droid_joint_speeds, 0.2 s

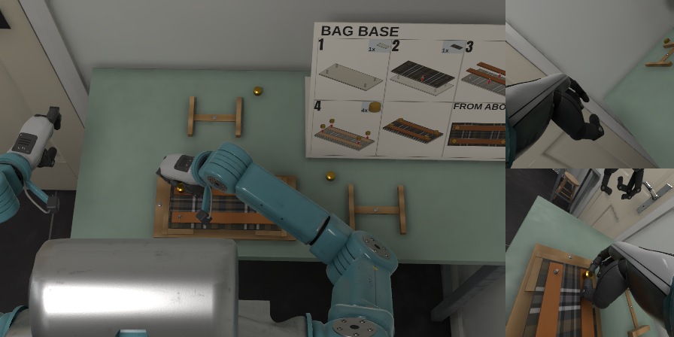R joints 43 14 -58 96 39 -66 -1, 447 37 23, 0 0 -100, 49 87 0, 4, tips 16 33 107, 19 60 109, 7 45 69. L joints 38 70 -56 125 4 -44 72, 504 274 119, 41 -7 -91, -89 16 -42, 19, tips 17 -23 106, 17 -70 108, 6 -43 74. Torso joints 309. Base. Camera -52 -124 1310, 39 2 -92, 3 -100 -1

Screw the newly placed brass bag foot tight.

[0.00, 0.00, 0.00, 0.00, 0.00, 0.00, 0.00, 0.99, 0.001, -0.023, 0.008, -0.005, 0.022, 0.010, 0.000, 0.000, 0.000, 0.00, 0.00, 0.00, 0.00, 0.00, 0.00, 0.00, 0.80, 0.000, 0.000, 0.000, 0.000, 0.000, 0.000, 0.000, 0.000, 0.000, 0.000, 0.000, 0.000, 0.00]
